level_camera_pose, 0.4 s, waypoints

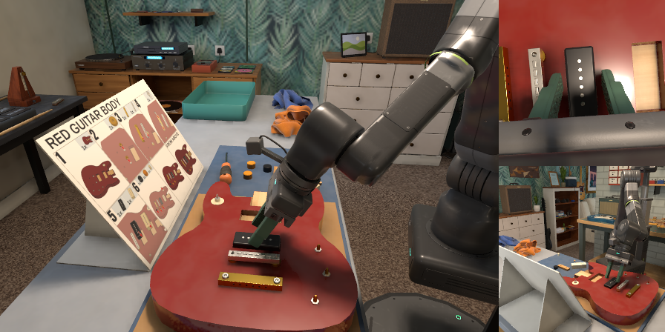R 15 386 479, -47 88 6, 12 0 99, 43. Camera 471, 0 47 88, 100 0 0
R504596370453588506512500599043

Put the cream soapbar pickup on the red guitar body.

R513588386455589514529500596046
